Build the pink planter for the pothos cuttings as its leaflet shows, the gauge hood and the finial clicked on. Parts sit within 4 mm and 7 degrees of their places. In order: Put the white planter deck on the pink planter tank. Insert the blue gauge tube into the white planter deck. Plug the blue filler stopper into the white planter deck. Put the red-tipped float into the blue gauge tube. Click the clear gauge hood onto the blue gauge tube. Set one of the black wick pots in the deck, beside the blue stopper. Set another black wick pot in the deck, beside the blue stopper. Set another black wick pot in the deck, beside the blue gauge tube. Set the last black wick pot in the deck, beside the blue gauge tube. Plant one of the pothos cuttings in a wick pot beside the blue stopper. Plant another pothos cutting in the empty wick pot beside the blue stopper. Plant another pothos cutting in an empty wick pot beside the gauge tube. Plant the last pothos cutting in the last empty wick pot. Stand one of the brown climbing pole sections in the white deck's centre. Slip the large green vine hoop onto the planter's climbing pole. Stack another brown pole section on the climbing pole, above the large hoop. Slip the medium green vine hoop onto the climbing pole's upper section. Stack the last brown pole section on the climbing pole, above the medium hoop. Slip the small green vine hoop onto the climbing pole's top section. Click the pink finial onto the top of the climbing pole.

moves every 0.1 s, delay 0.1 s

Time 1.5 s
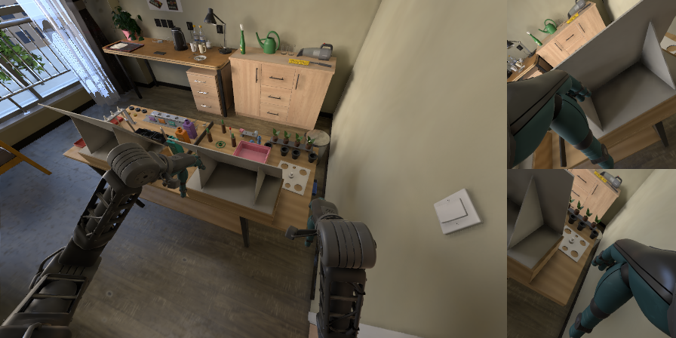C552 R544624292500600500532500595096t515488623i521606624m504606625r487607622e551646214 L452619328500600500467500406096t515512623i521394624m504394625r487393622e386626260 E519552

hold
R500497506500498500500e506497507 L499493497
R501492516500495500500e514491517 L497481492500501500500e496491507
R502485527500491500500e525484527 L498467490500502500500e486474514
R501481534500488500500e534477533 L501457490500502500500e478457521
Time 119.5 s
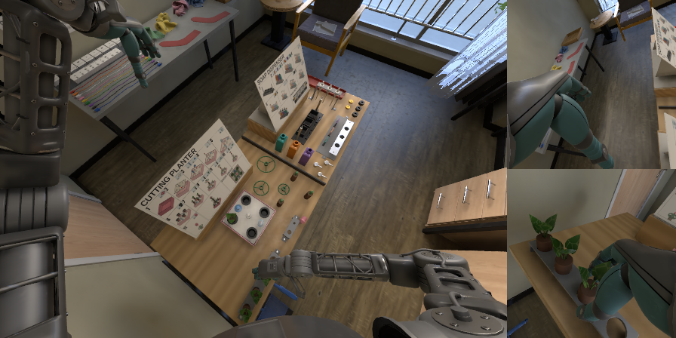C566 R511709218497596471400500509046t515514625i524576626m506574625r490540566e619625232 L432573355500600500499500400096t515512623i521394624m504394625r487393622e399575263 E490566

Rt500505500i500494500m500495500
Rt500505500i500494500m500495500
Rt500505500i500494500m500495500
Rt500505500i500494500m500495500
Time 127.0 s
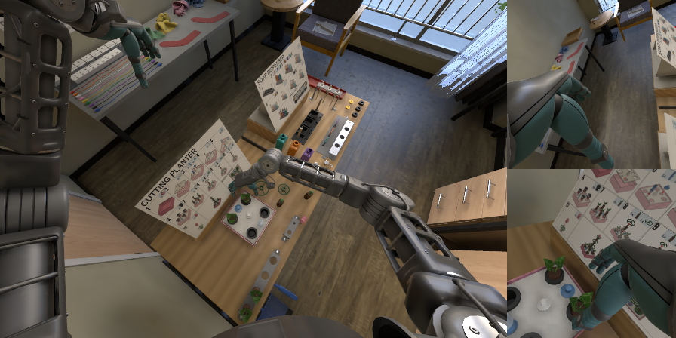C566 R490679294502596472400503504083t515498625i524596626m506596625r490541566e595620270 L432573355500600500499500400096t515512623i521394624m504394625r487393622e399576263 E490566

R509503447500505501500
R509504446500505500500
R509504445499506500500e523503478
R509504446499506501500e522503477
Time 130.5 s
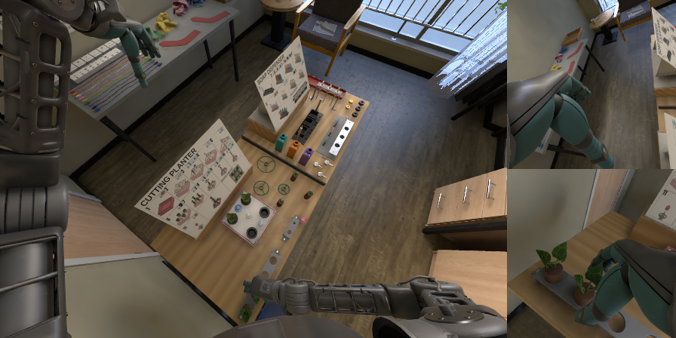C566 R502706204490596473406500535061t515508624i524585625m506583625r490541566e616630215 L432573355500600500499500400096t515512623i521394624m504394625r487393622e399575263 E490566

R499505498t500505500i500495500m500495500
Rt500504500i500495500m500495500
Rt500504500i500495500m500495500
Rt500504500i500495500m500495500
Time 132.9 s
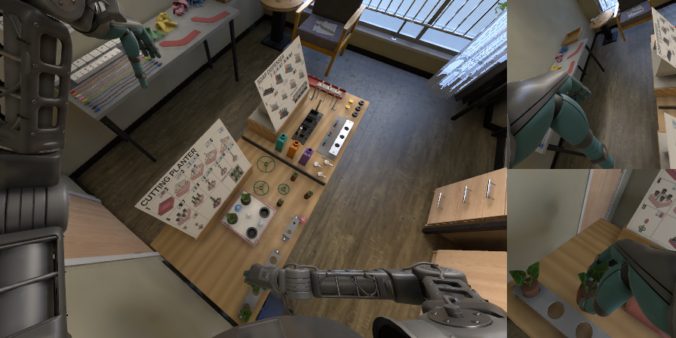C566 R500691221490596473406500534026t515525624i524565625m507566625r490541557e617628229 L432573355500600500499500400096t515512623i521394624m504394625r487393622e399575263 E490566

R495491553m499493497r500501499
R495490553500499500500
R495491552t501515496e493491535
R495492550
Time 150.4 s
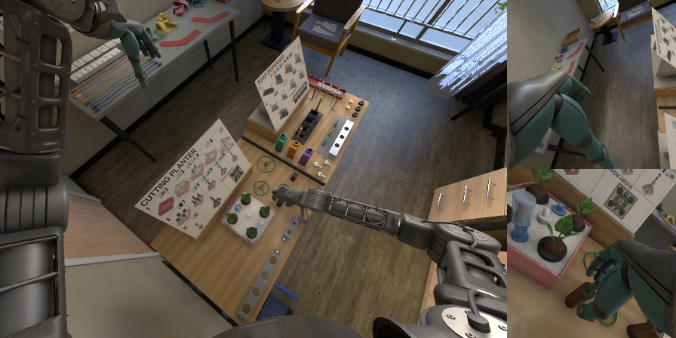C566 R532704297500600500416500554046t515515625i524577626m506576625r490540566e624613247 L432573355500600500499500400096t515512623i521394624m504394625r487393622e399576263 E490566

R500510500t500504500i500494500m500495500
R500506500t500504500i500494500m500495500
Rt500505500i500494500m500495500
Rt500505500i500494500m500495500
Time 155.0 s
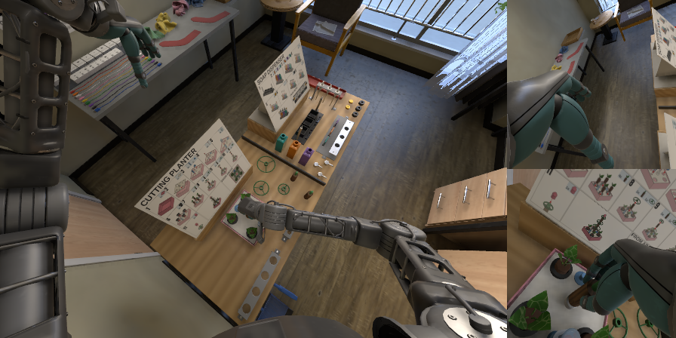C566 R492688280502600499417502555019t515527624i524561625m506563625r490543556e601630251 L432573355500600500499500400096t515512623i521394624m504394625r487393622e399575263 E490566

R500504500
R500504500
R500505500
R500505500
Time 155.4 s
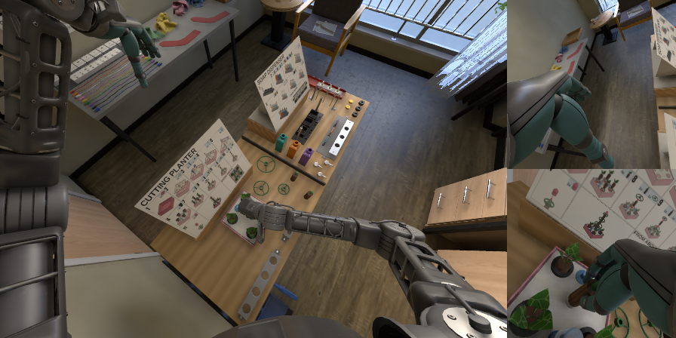C566 R492690280502600499417502555019t515527624i524561625m506563625r490543556e601631251 L432573355500600500499500400096t515512623i521394624m504394625r487393622e399575263 E490566

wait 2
Rt503517495i498491497m500492497
Rt501506499i499497499m500497499
R501501500t500499500i500501500m500501500
R501499500t500497500i500503500m500503500
R501490500t500496500i500505500m500505500
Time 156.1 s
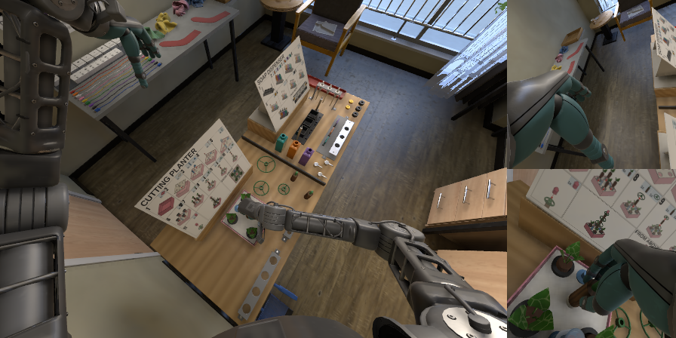C566 R492691280502600499417502555022t515526624i524562626m506563625r490543556e601631251 L432573355500600500499500400096t515512623i521394624m504394625r487393622e399575263 E490566

R500479501t500488500i500516500m500513500r500498504
R499467501t500492500i500513500m500511500r500497506
R499461501t500496500i500508500r500498508e502491512
R500466503t500501500m500501500e502491512
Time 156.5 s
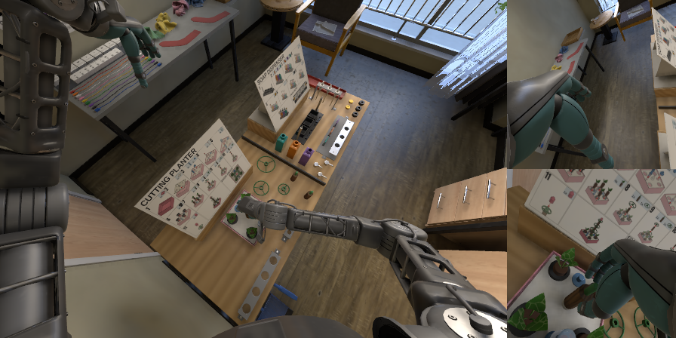C566 R492682280502600499417502555044t515516625i524575626m506575625r490541559e602629252 L432573355500600500499500400096t515512623i521394624m504394625r487393622e399575263 E490566

R502477507r500500504
R506491517500500500500
R510503528
R513512539
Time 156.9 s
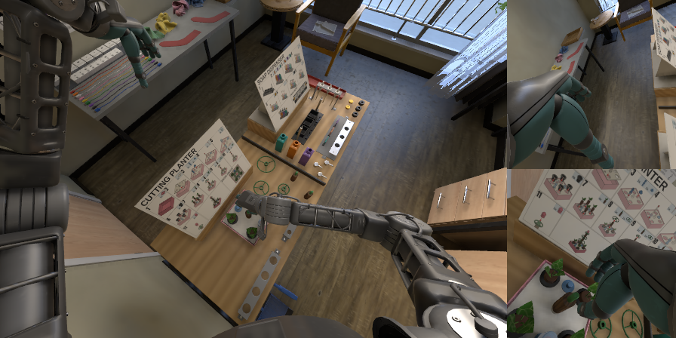C566 R494672286502600500417502556044t515517625i524577626m506576625r490540566e604625257 L432573355500600500499500400096t515512623i521394624m504394625r487393622e399576263 E490566

R515517545
R516519548
R516520549500499501500
R516521548
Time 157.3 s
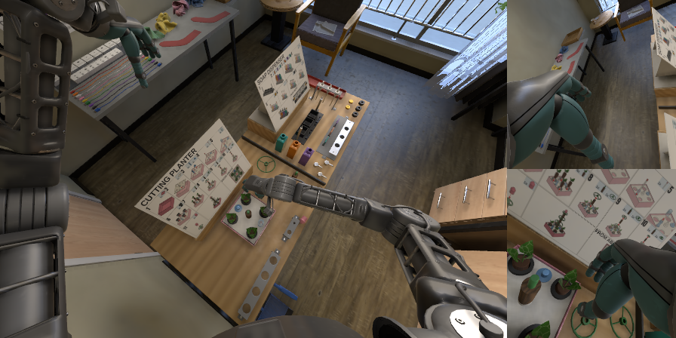C566 R501680305502600499417502555044t515517625i524577626m506576625r490540566e604621261 L432573355500600500499500400096t515512623i521394624m504394625r487393622e399576263 E490566

R516520548
R516520548
R516521548e488494516
R517521548
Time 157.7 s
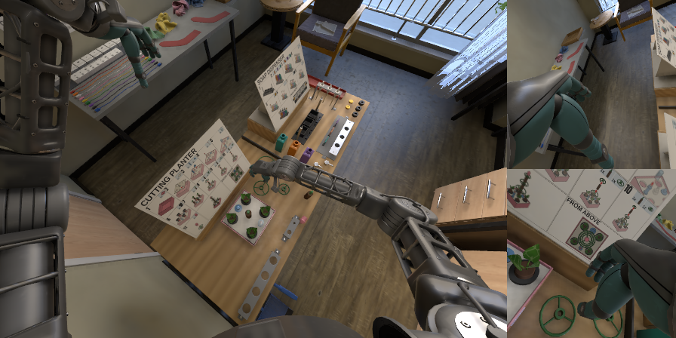C566 R507688324501600499416502554044t515517625i524577626m506576625r490540566e602620265 L432573355500600500499500400096t515512623i521394624m504394625r487393622e399576263 E490566

R516521548501499501500
R516523546
R515526544
R511529534
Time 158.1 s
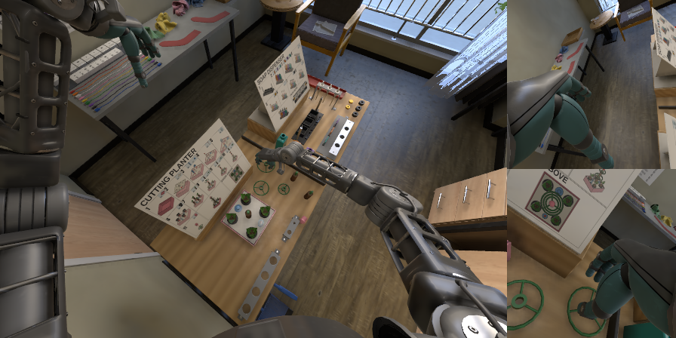C566 R514697345501600499415501553044t515517625i524577626m506576625r490540566e593618272 L432572355500600500499500400096t515512623i521394624m504394625r487393622e399575263 E490566

R507530522
R504529510
R502525503
R501516499
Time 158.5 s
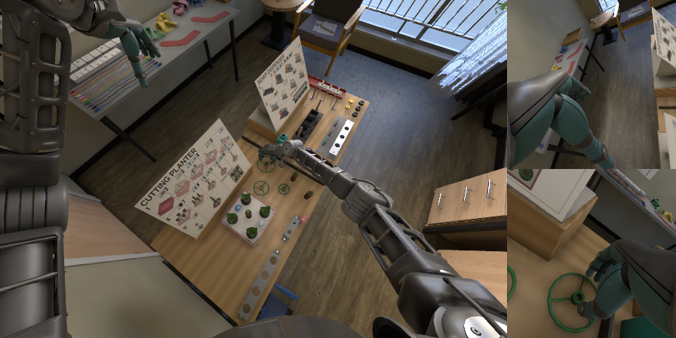C566 R517710355500600499415501553044t515517625i524577626m506576625r490540566e577620276 L432572355500600500499500400096t515512623i521394624m504394625r487393622e399575263 E490566

hold
hold
hold
hold
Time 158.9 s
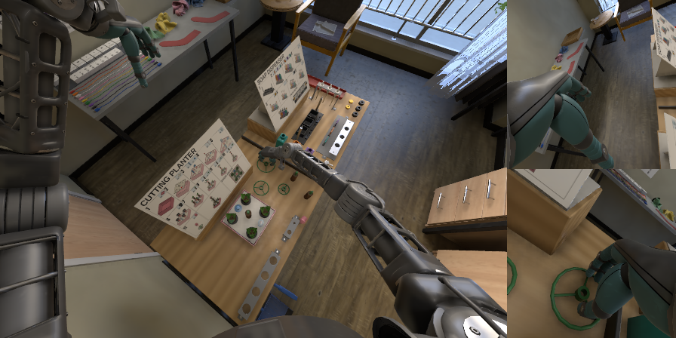C566 R517714355501600500415501553044t515517625i524577626m506576625r490540566e574621275 L432572355500600500499500400096t515512623i521394624m504394625r487393622e399575263 E490566

hold
hold
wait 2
R500507500500499500500t500505500i499494500m500495500
R500513501500498500500
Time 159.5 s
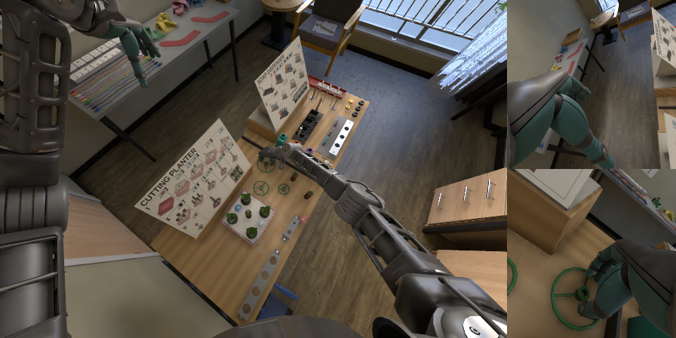C566 R517714355501600500415501553044t515517625i524577626m506576625r490540566e574621275 L432572355500600500499500400096t515512623i521394624m504394625r487393622e399575263 E490566

R499513501t500505500i500494500m500495500
R499510500500499500500t500504500i500494500m500495500
Rt500504500i500494500m500495500
R500502500t500504500i500493500m500495500
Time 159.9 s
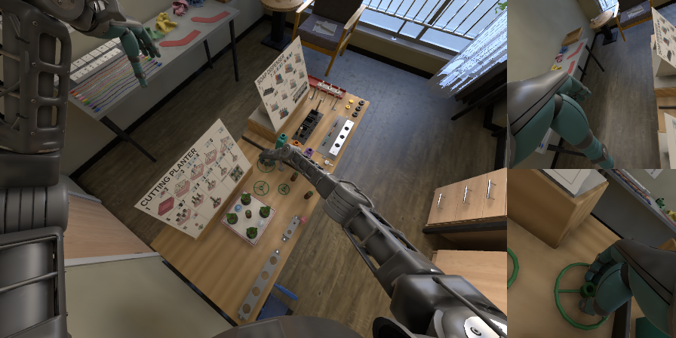C566 R517719355500600499414501551030t515524625i524568626m506569625r490540566e565622276 L432572355500600500499500400096t515512623i521394624m504394625r487393622e399575263 E490566

R501500501t500505500i500494500m500495500
Rt500505500i500493500m500495500
Rt500505500i500493500m500495500
Rt499500500i500493499m500495500
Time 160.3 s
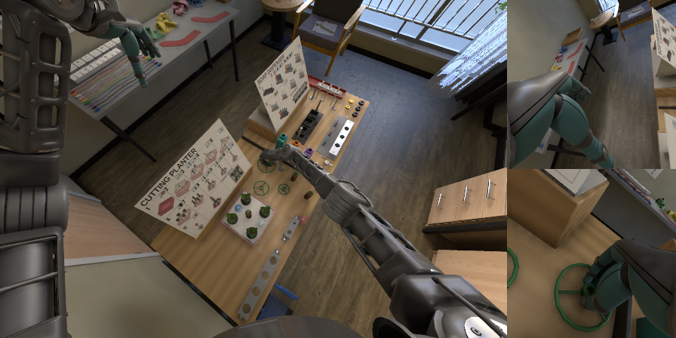C566 R517719355500600499414501551018t516528625i524560626m506563625r490540566e565621276 L432572355500600500499500400096t515512623i521394624m504394625r487393622e399575263 E490566

Rt500505498i499497498m500499499
R500499500t501513496i499496498m500497498r500501498
R500490501t502520494i498494497m500495497r500500497
R500479501500499500500i498492497m500493497r500500497
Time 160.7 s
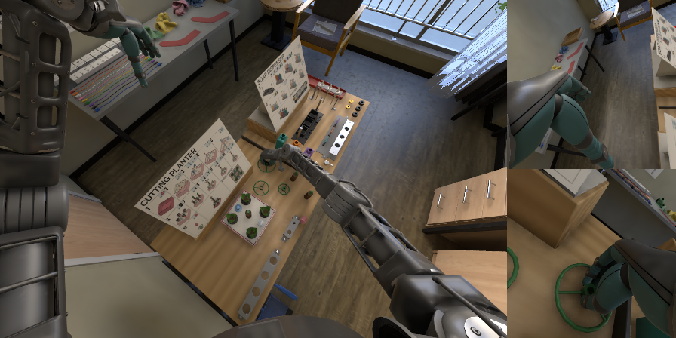C566 R517718356501600500414501551015t515530624i524559626m506562625r490541564e567621276 L432572355500600500499500400096t515512623i521394624m504394625r487393622e399575263 E490566

R501467500500497500500i498491497m500492497r500500497
R500459498500496500500r500500497e539488503
R499455496500495500500r500500497
R498456493500494501500r500501497
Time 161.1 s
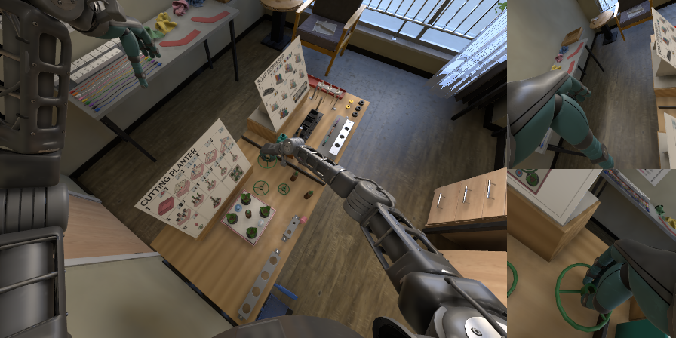C566 R517701355501600500412501547014t515530624i523559626m507562625r490540560e583617277 L432572355500600500499500400096t515512623i521394624m504394625r487393622e399575263 E490566

R495462484499494501500
R492468475499495500500r500501497
R488474466500494500500
R486479459500493500500
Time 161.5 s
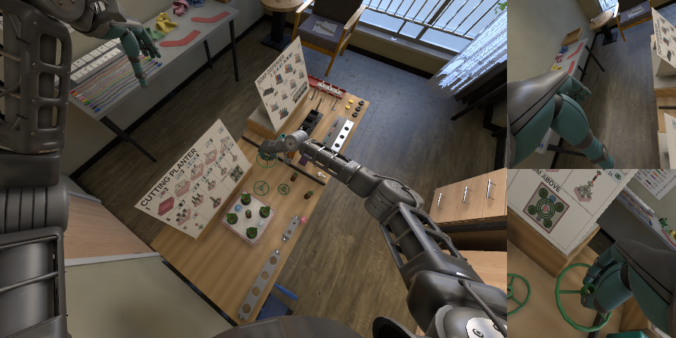C566 R514686345501600500408501539014t515530624i523559626m507562625r490542557e596614274 L432573355500600500499500400096t515512623i521394624m504394625r487393622e399575263 E490566

R485483455499492500500r500501499
R485486453499492500500e517496492
R484487452500493501500e515496493
R484487452500493501500
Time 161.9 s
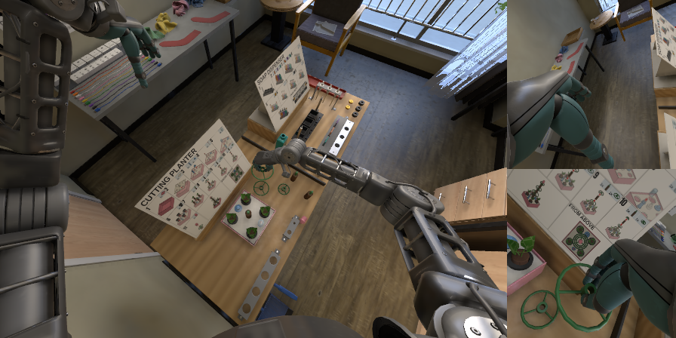C566 R507680324501600501404500528014t515530624i523559626m507562625r490543556e604612271 L432573355500600500499500400096t515512623i521394624m504394625r487393622e399575263 E490566

R484488452499492500500
R484488453499492500500
R484487453499493500500
R485487452500493500500
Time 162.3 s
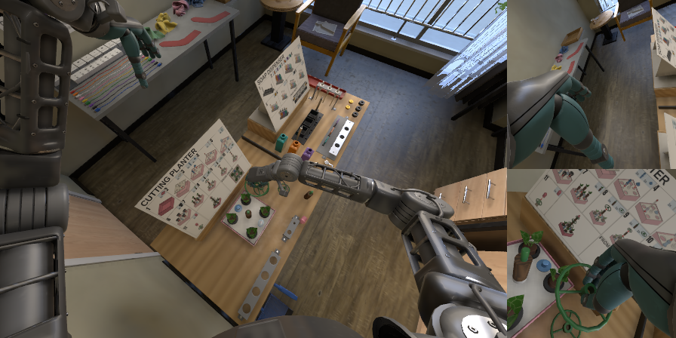C566 R501675306500600501402500519014t515530624i523559626m507562625r490543556e607613268 L432573355500600500499500400096t515512623i521394624m504394625r487393622e399576263 E490566

R485489453500493500500
R485491456499494500500
R487495462499496500500
R490500471500497500500
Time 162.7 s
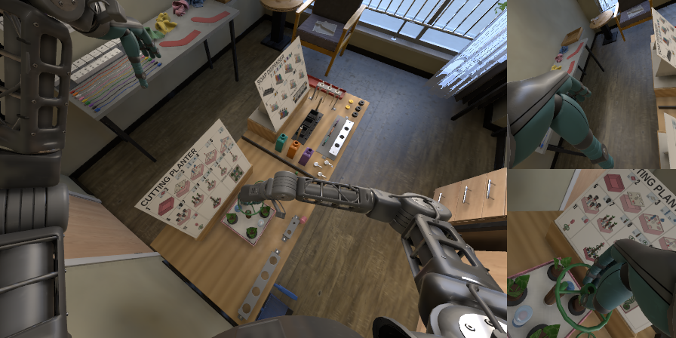C566 R494670284500600500400500509014t515530624i523559626m507562625r490543556e606616266 L432573355500600500499500400096t515512623i521394624m504394625r487393622e399576263 E490566

R495508484500497500500
R498513495
R500510500
Rt502516495m499491496
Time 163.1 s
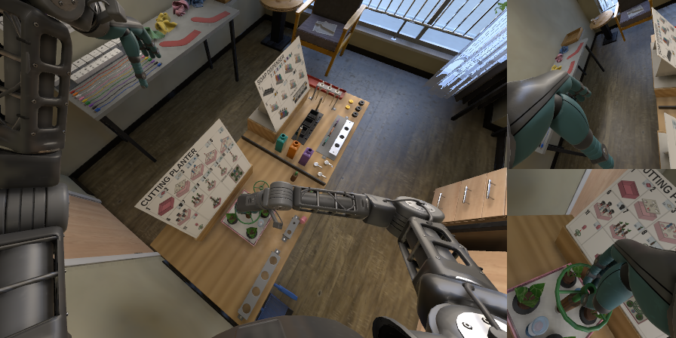C566 R493674280500600500400500507014t515530624i523559626m507562625r490543556e605618265 L432573355500600500499500400096t515512623i521394624m504394625r487393622e399576263 E490566

R500500500
hold
hold
R500502500501499501500
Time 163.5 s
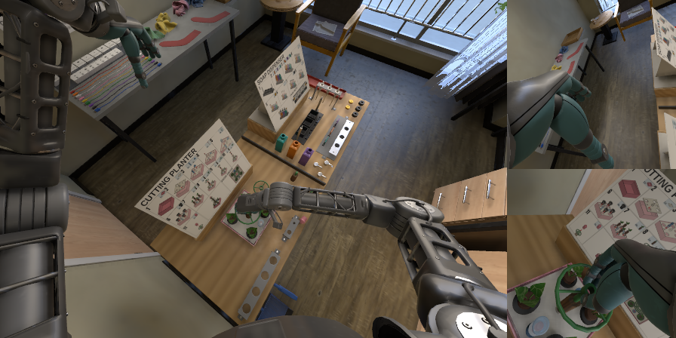C566 R493674280500600500400500507014t516530624i523558626m506561625r490543556e605618264 L432573355500600500499500400096t515512623i521394624m504394625r487393622e399576263 E490566

R500504499501498501500
R501506499501498501500
R500506499
R500506500
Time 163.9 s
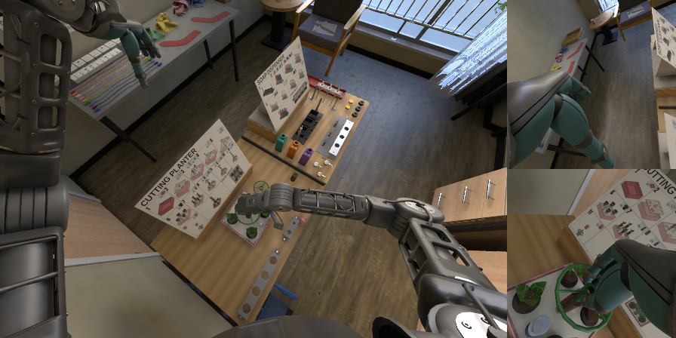C566 R493676280499600502400499504014t516530624i523558626m506561625r490543556e606618264 L432573355500600500499500400096t515512623i521394624m504394625r487393622e399576263 E490566

R500505500
R500505500
R500505500
R500505500
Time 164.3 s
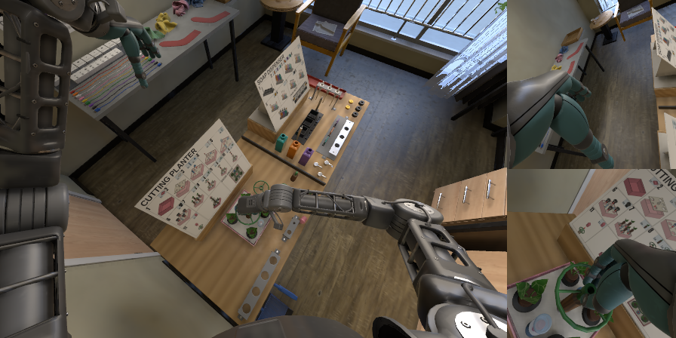C566 R493678280499600502400499504014t516530624i523558626m506561625r490543556e605619263 L432573355500600500499500400096t515512623i521394624m504394625r487393622e399576263 E490566

R500505500
R500506500
R500506500
R500505500
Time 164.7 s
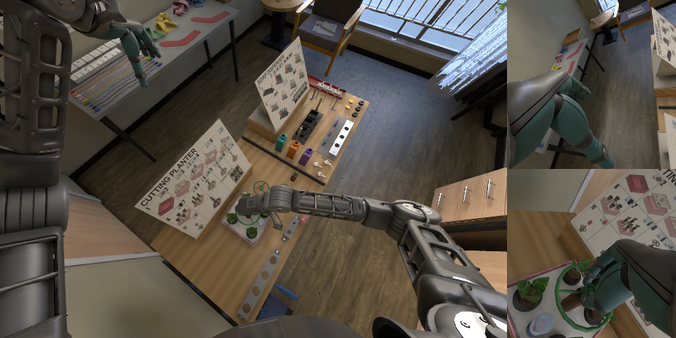C566 R493681280499600502400498504014t516530624i523558626m506561625r490543556e605620263 L432573355500600500499500400096t515512623i521394624m504394625r487393622e399576263 E490566

R500505500
R500506500
R500506500
R500505500
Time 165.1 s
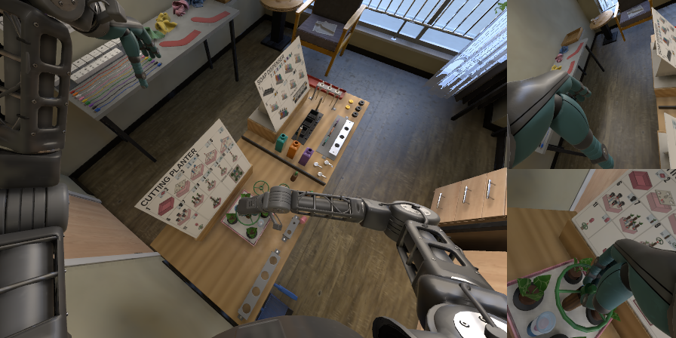C566 R493683280499600502400498504014t516530624i523558626m506561625r490543556e605620262 L432573355500600500499500400096t515512623i521394624m504394625r487393622e399576263 E490566

R500505500
R500504500
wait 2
Rt500508498i500496499m500496499
R501502500t500501500i500500501m500499500
R501501500t500498500i500502500m500502500
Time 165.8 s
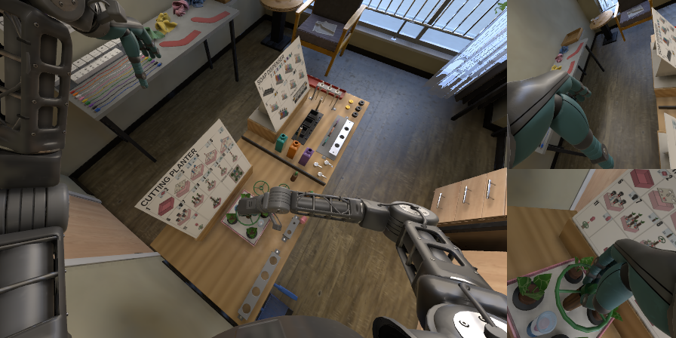C566 R492684280498600502400498504015t516530624i524559626m506561625r490543556e604621262 L432573355500600500499500400096t515512623i521394624m504394625r487393622e399576263 E490566

R501499500t500496500i499504500m500504500
R501491499t500490500i500512499m500511500r500499502
R501482500t500480500i500521499m500521500r500499505
R502477501t500486500i500519499m500517500r500497506
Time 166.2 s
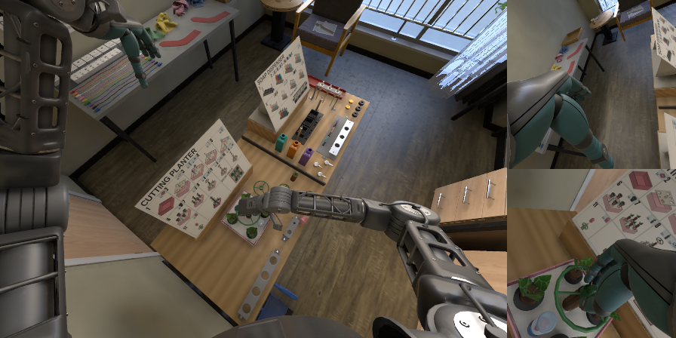C566 R493680280499600502400498504039t516518625i524572625m506574625r490542558e605620263 L432573355500600500499500400096t515512623i521394624m504394625r487393622e399575263 E490566

R505478501m500509500r500498506
R514485505i500504500r500499505
R525495509e520483499
R536502512
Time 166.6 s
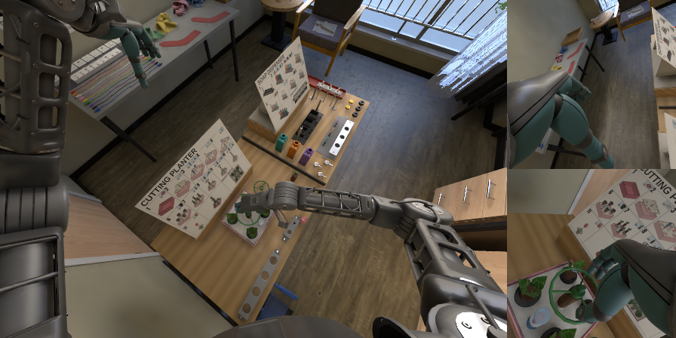C566 R497674281498600502400498504057t516511624i523583625m506583625r490540565e609616263 L432573355500600500499500400096t515512623i521394624m504394625r487393622e399576263 E490566

R544506516
R548508517499500500500r500500501
R548509517
R548510518499501499500
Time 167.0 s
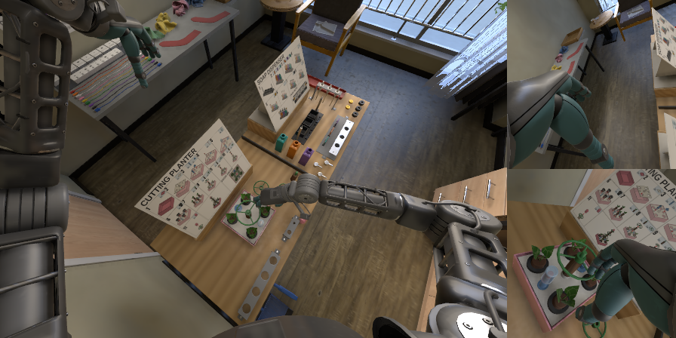C566 R519677289499600501400499504057t516511624i523583625m506583625r490540566e624604257 L432573355500600500499500400096t515512623i521394624m504394625r487393622e399575263 E490566

R549510518
R549510518
R549509517
R548509517
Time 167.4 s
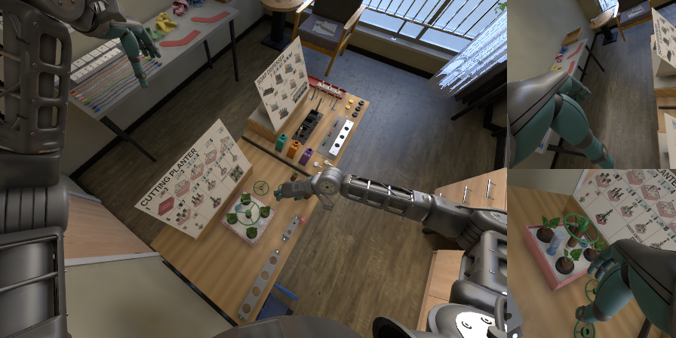C566 R541681296499600500400499505057t516511624i523583625m506583625r490540566e632596251 L432573355500600500499500400096t515512623i521394624m504394625r487393622e399575263 E490566

R549510517500500499500
R548511517
R546512517
R539512514
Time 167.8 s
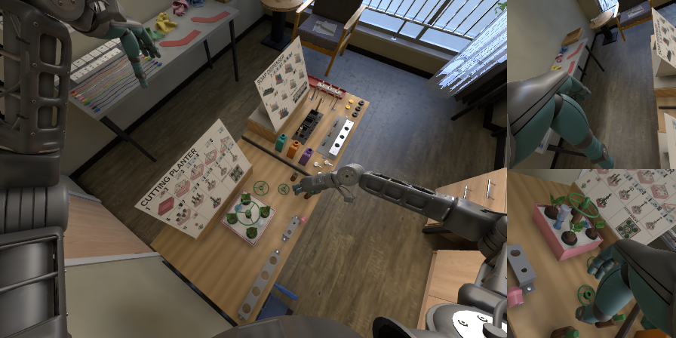C566 R559685303500600500400500505057t516511624i523583625m506583625r490540566e635592248 L432573355500600500499500400096t515512623i521394624m504394625r487393622e399575263 E490566

R530513510499500499500
R517516506
R506517502
R501511500e497503504
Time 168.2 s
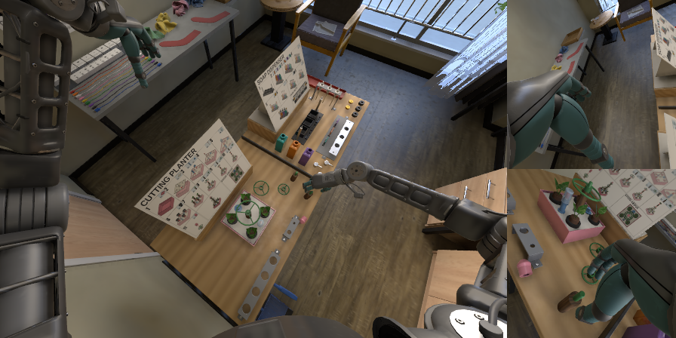C566 R570693309500600499400500505057t516511624i523583625m506583625r490540566e636594249 L432573357500600500499500400096t515512623i521394624m504394625r487393622e399576265 E490566

hold
hold
hold
R498510500t499505500i500495500m500495500
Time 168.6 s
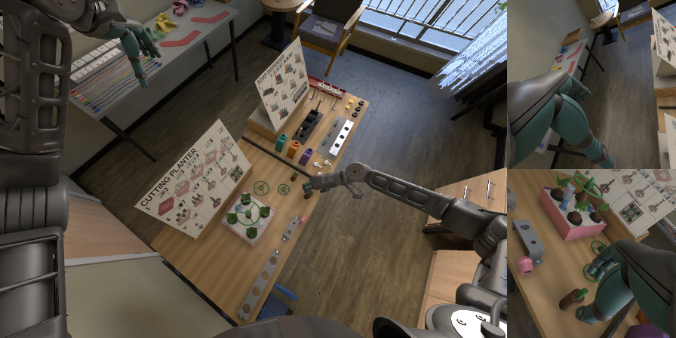C566 R570694307501600499400501505057t516511624i523583625m506583625r490540566e634594248 L432573355500600500499500400096t515512623i521394624m504394625r487393622e399575263 E490566

R498520501
R498522500501500501500t500505500i500495500m500495500
R499520500t500504500i500495500m500495500
R501517500t500504500i500495500m500495500
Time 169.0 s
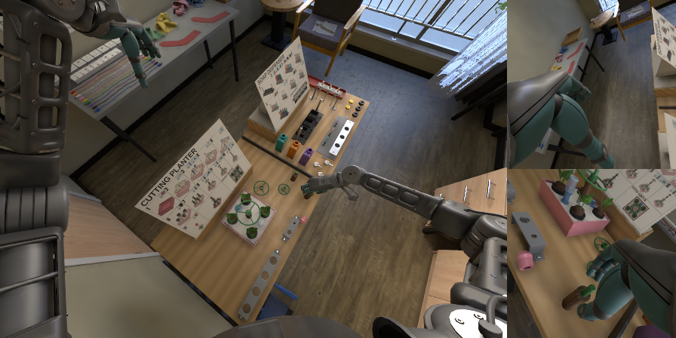C566 R570701307500600500400500505047t515516624i523578625m506577625r490540566e632598249 L432573355500600500499500400096t515512623i521394624m504394625r487393622e399575263 E490566

R500515500t500504500i500496500m500496500
R500513499t500504500i500496500m501496500
R500510499t500504500i500496500m501496500
R500505500t500504500i500496500m500496500
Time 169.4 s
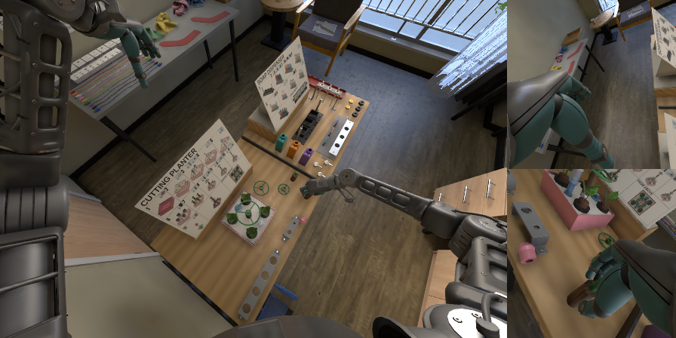C566 R570708307500600500400500505036t515520624i523572625m506572625r490540566e630603249 L432573355500600500499500400096t515512623i521394624m504394625r487393622e399575263 E490566

Rt500504500i500496500m500495500
R500500500t500504500i500496500m500495500
Rt500504500i500496500m500495500
Rt500505500i500496500m500495500
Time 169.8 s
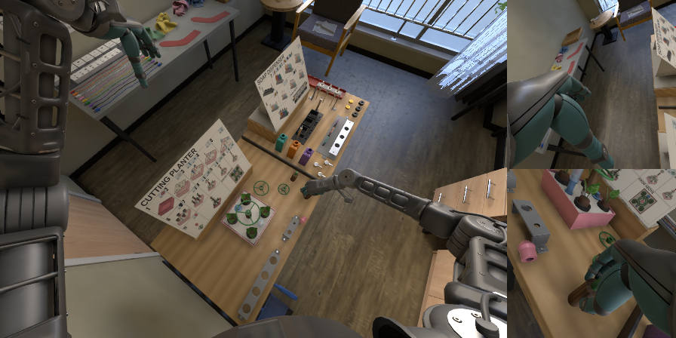C566 R570708307500600500400500505025t515525624i523566625m506565625r490540566e629603249 L432573355500600500499500400096t515512623i521394624m504394625r487393622e399575263 E490566

R500499500t500502500i500496500m499500500
R500490500t500499500i500498500m500501500
R499479500t500509498i500497499m500496498r500500499
R497472499t501517495i499494498m500492497r500500497
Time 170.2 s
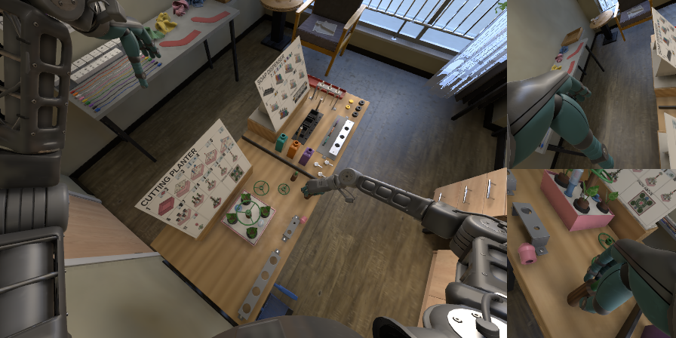C566 R569704307500600500400500505023t515526625i524564625m506565625r490540566e631601249 L432573355500600500499500400096t515512623i521394624m504394625r487393622e399575263 E490566

R490469497t501516496
R478469492t501516495i499494498m500492497r500500497
R466471489t501515496r500500497
R459474486r500500497e500492506
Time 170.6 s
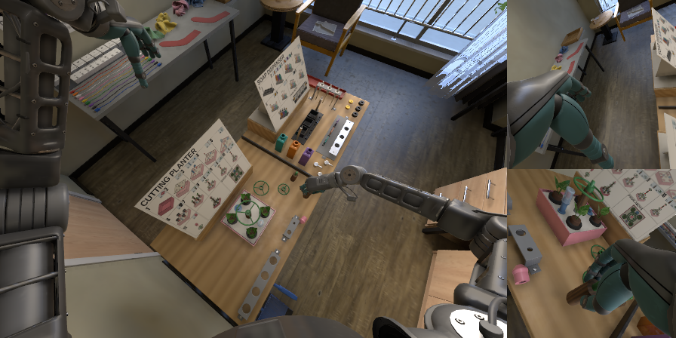C566 R561691304500600500400500505020t515528624i524564625m507564625r490540562e634595248 L432573355500600500499500400096t515512623i521394624m504394625r487393622e399575263 E490566

R455475485m499491497r500500497
R454476484
R454478483r500501497
R454478484499501500500
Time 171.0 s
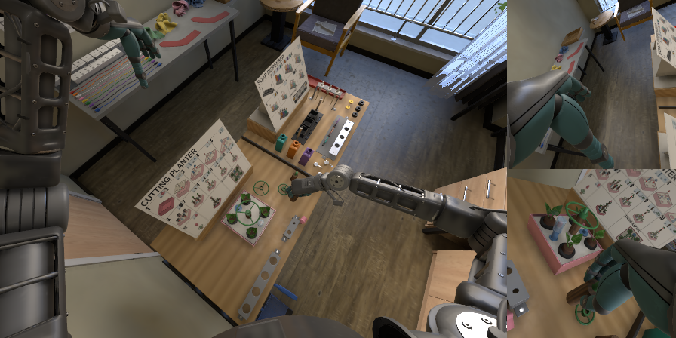C566 R541680297500600501400500505020t515528624i524563625m506564625r490540559e632595252 L432573355500600500499500400096t515512623i521394624m504394625r487393622e399576263 E490566

R454477485
R454477484r500501499
R454477484
R454478484
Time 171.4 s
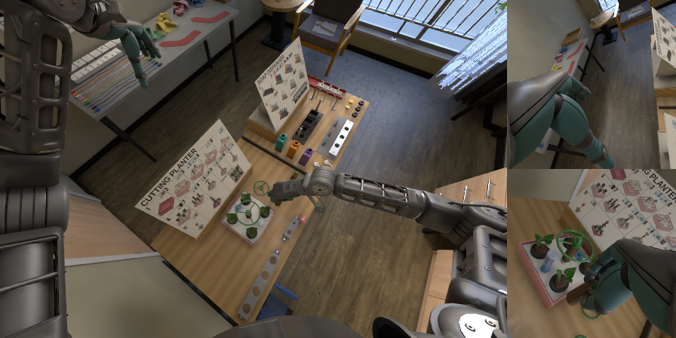C566 R521670290500600500400500506020t515528624i524563625m506564625r490542557e626601258 L432573355500600500499500400096t515512623i521394624m504394625r487393622e399576263 E490566

R454478484r500501499
R455478484e472515521
R456480485e469514521
R462486487e471514517
